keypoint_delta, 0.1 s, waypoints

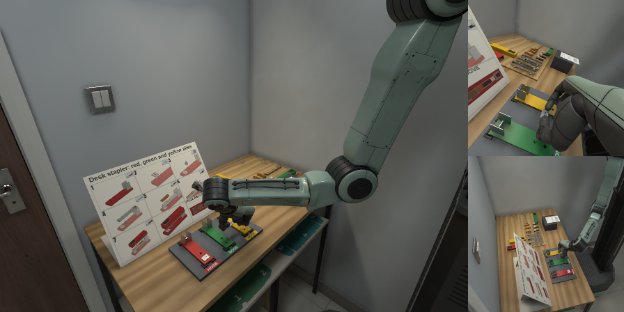R -22 550 646, -20 96 17, 74 3 68, 7, tips 23 37 129, 24 72 131, 8 54 76, -13 52 68. Base. Camera 1383, -1 41 91, 100 2 0

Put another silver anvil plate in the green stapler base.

R486520454505500501495500491t501511495i502491495m500500500r500500500 B500500500
